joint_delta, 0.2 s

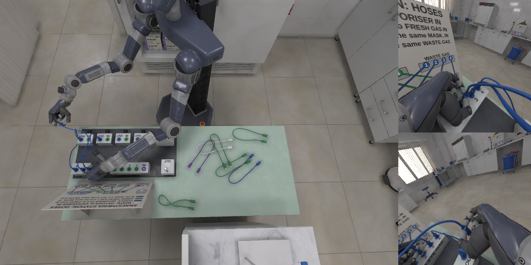R joints -12 55 -1 49 27 -44 41, 748 50 931, 22 81 -54, 97 -26 0, 3, tips 18 33 107, 20 57 108, 7 45 62, -10 44 56, -22 42 51. L joints 33 53 -37 45 60 -38 24, 749 289 829, 38 -65 -66, -87 -50 -1, 3, tips 19 -33 107, 19 -57 108, 7 -45 63, -10 -43 56, -22 -42 50. Torso joints 509. Base. Camera 396 759 1963, -22 -28 -93, -85 52 4

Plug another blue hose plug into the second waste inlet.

R500500500500500500500497t502508497i501492495m500500500r500499500l501499501 L497498503492505506490497t501493497i501509494m500500500r500500500l501500501 B500500500
